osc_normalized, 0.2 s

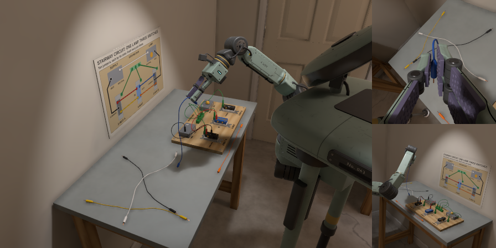R 585 144 334, 2 79 -62, 92 -26 -29, 7. Base. Camera -180 715 823, 69 -48 -54, -58 -81 -2

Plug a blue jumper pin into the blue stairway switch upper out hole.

[0.057, -0.237, -0.165, 0.003, -0.023, -0.155, 1.00, 0.000, 0.000, 0.000]
